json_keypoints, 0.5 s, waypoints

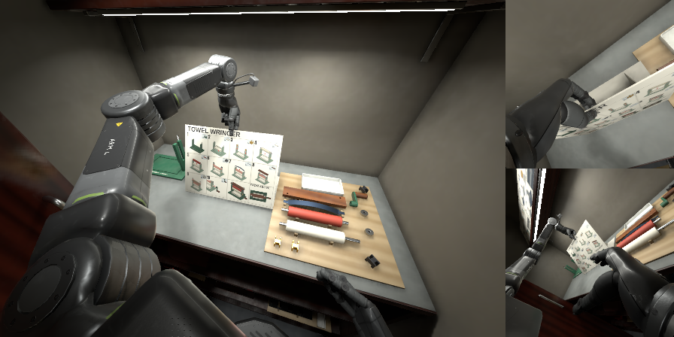R 198 -20 182, -28 96 6, 96 27 3, 96, tips 15 -12 123, 21 106 124, 4 106 125, -13 107 122, -28 104 102. L 511 459 266, -46 -19 -87, -80 -33 50, 0, tips 16 -39 124, 24 -51 125, 7 -52 125, -10 -43 56, -22 -42 51. Base. Head 34 40. Camera 61 50 590, 63 43 -65, 57 -82 0
{"right": {"points": [231.1, -135.6, 174.6, 142.3, -36.3, 180.0, 253.9, -4.6, 183.7], "thumb": [15.0, -12.0, 123.1], "index": [21.1, 105.6, 124.2], "middle": [4.0, 106.3, 125.3], "ring": [-12.5, 106.7, 121.6], "little": [-28.1, 104.4, 102.2]}, "left": {"points": [566.2, 481.7, 370.1, 502.9, 455.8, 271.0, 518.9, 462.4, 261.0], "thumb": [15.5, -39.4, 123.8], "index": [24.3, -50.6, 125.4], "middle": [7.5, -51.8, 124.7], "ring": [-9.8, -42.9, 56.2], "little": [-21.9, -42.2, 50.8]}, "base": [0.0, 0.0, 0.000], "head": [0.602, 0.700]}

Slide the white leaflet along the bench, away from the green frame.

{"right": {"points": [230.0, -135.8, 174.8, 141.2, -36.5, 180.1, 252.7, -4.7, 184.1]}, "left": {"points": [587.2, 489.9, 358.5, 524.4, 464.3, 259.0, 540.5, 471.0, 249.1], "thumb": [21.4, -75.4, 103.8], "index": [18.2, -31.8, 115.7], "middle": [4.3, -36.3, 114.7], "ring": [-10.0, -42.3, 56.0], "little": [-21.5, -42.2, 50.7]}, "base": [0.0, 0.1, 0.000]}
